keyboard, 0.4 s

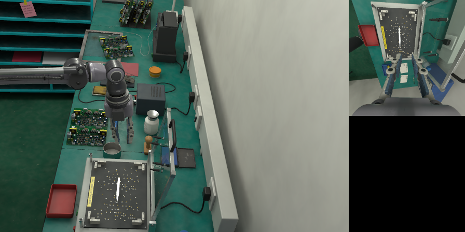R -51 815 883, 15 99 0, 99 -15 5, 26. Camera 1911, 8 63 78, 99 -13 0

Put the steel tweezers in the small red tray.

> a5 f87 w2 j5
